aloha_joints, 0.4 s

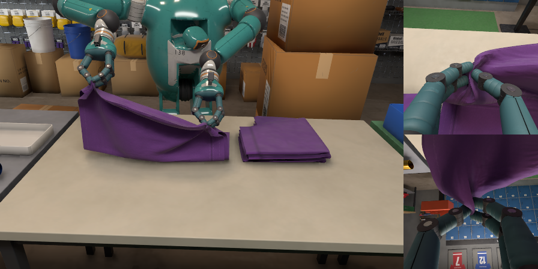R joints 83 71 -73 95 44 -55 -19, 674 -337 261, 81 -14 -57, 17 98 1, 0, tips 0 -7 142, 12 6 144, -12 5 144. L joints 96 21 -99 56 -136 39 -9, 732 -18 145, 81 -15 -57, -18 -98 0, 0, tips 0 9 146, 12 -4 148, -12 -9 145. Torso joints 485. Base. Camera 1556 -178 533, -88 15 -46, 16 99 3
[1.675, 0.364, -1.723, 0.985, -2.378, 0.674, -0.157, 0.00, 0.000, 0.009, 0.146, 0.012, -0.004, 0.148, -0.012, -0.009, 0.145, 1.444, 1.246, -1.279, 1.655, 0.762, -0.961, -0.334, 0.00, 0.000, -0.007, 0.142, 0.012, 0.006, 0.144, -0.012, 0.005, 0.144, 0.485, 0.000, 0.000, 0.000]

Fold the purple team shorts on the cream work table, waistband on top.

[1.671, 0.360, -1.724, 0.975, -2.379, 0.669, -0.159, 0.00, 0.000, -0.007, 0.138, 0.012, 0.012, 0.140, -0.012, -0.003, 0.142, 1.440, 1.239, -1.281, 1.644, 0.758, -0.955, -0.335, 0.00, 0.000, 0.016, 0.127, 0.012, -0.012, 0.135, -0.012, -0.012, 0.135, 0.485, 0.000, 0.000, 0.000]
